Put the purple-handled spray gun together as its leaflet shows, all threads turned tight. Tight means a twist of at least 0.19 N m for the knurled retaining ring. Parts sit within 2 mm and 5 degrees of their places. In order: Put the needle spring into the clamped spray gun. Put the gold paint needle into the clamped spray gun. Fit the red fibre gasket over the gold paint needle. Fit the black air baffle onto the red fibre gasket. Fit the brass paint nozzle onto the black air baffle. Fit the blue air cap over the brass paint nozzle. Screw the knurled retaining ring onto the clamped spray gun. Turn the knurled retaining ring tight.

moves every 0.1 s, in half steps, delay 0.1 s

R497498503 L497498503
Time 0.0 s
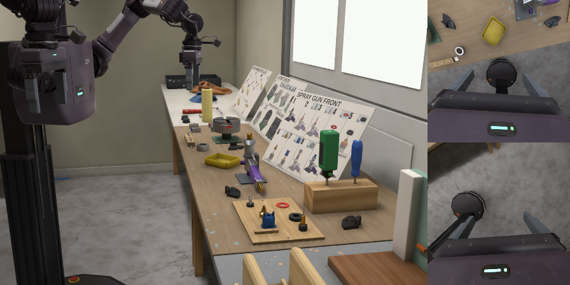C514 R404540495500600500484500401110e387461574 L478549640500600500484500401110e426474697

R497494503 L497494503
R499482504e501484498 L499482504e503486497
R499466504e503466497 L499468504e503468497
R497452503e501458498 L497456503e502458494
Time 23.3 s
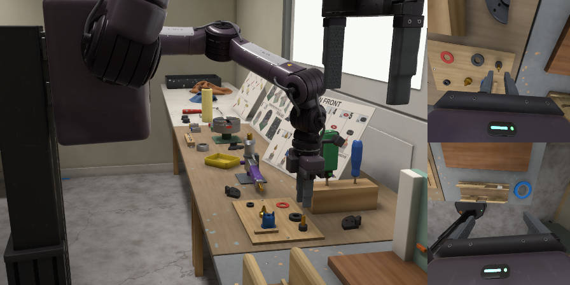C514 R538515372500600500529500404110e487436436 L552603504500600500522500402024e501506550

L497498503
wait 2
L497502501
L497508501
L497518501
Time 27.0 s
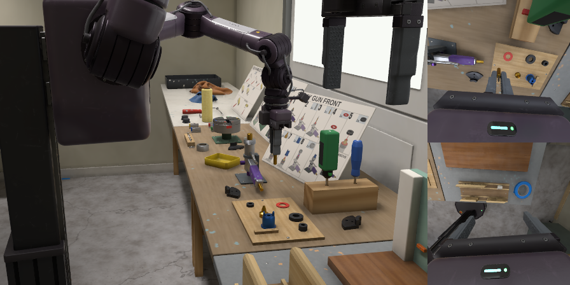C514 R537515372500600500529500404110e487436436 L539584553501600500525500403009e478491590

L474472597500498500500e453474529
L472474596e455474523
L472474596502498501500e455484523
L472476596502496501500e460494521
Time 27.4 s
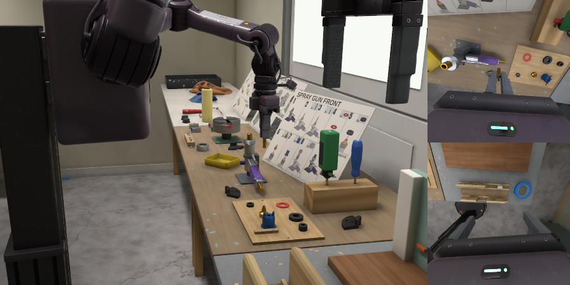C514 R537515373500600500529500404110e487436436 L533577578500600500527499404009e463485599

L474476595e463496518
L474480591e469498514
L478486575500498500500e479500509
L482492558
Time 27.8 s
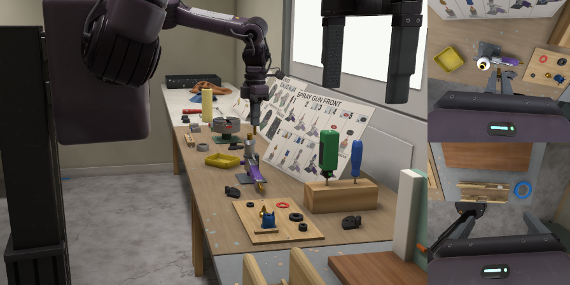C514 R537515373500600500529500404110e487436436 L528572598500600500528500404009e455485603

L489500534
L494504515
L497504503
hold
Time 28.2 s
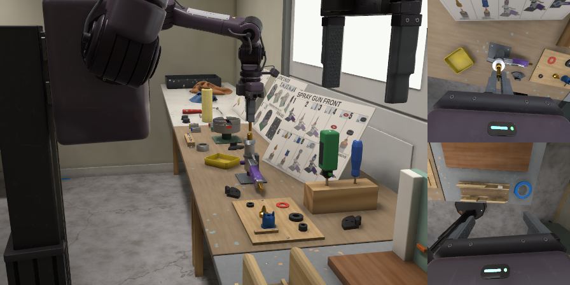C514 R537515373500600500529500404110e487436436 L526573605500600500529500404009e454486604

hold
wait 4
L499498497
hold
L497498497
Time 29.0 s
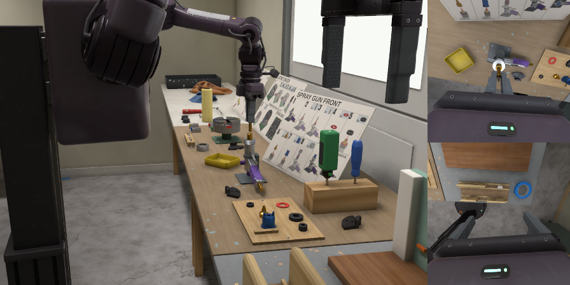C514 R537515373500600500529500404110e487436436 L526573605500600500529500404009e454486604

hold
hold
hold
L498502499
L498506499
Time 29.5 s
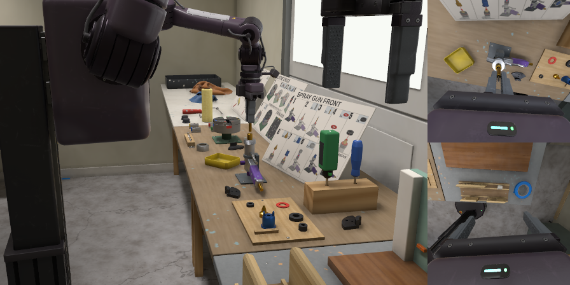C514 R537515373500600500529500404110e487436436 L526573605500600500529500404009e454486604

L496508499
L496508499
L498510499
L498510499
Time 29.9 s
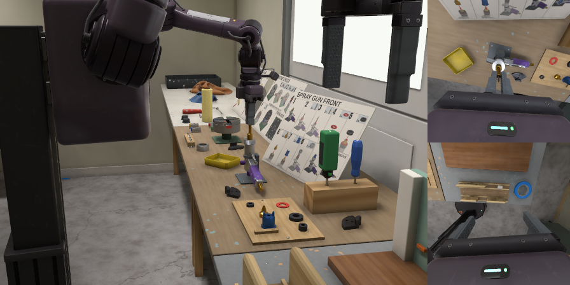C514 R537515373500600500529500404110e487436436 L526576605500600500529500404009e454487604

L498510499
L498510499
L498510499
L498508499
